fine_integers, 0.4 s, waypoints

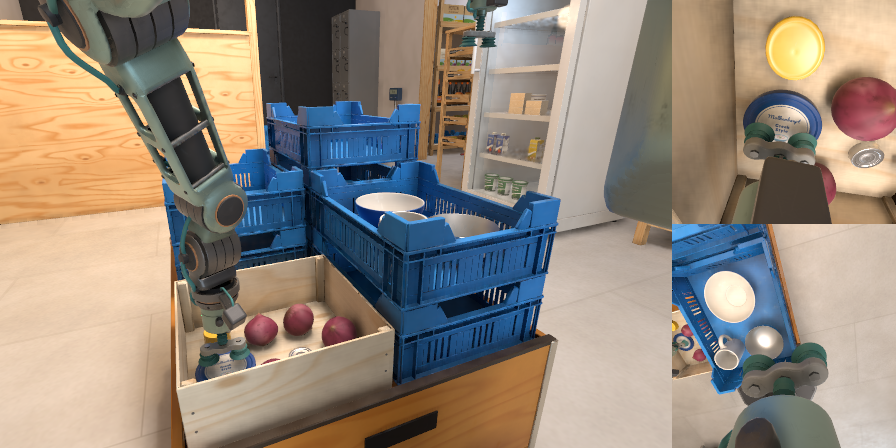R 624 -215 895, 0 0 -100, 0 -100 0, 40. L 536 320 412, -1 1 -100, -8 -100 -1, 40. Camera 4 342 816, 87 -36 -33, -39 -92 -1
62401,-21507,89458,-31414,6,2,4000,53635,31972,41162,-31324,1249,111,4000

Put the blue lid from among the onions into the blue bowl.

62385,-21498,89473,-31413,5,0,4000,53681,31956,39191,-31321,1253,47,4000
